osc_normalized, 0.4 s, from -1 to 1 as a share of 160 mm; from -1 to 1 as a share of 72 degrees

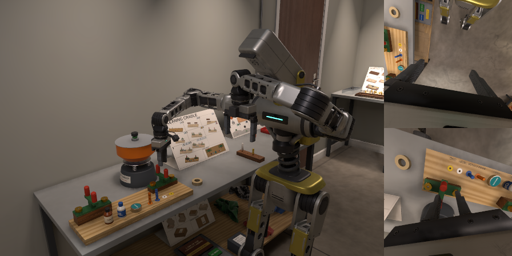R 359 -431 181, 1 0 -100, 88 47 1, 35. L 276 -37 391, 0 0 -100, 0 100 0, 110. Base. Camera 1109 660 773, -62 -72 -31, -75 66 -3

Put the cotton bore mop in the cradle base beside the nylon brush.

[-0.236, -0.157, 0.002, 0.002, 0.002, -0.120, 0.37, 0.000, 0.000, 0.000, 0.000, 0.000, 0.000, -1.00, 0.000, 0.000, 0.000]
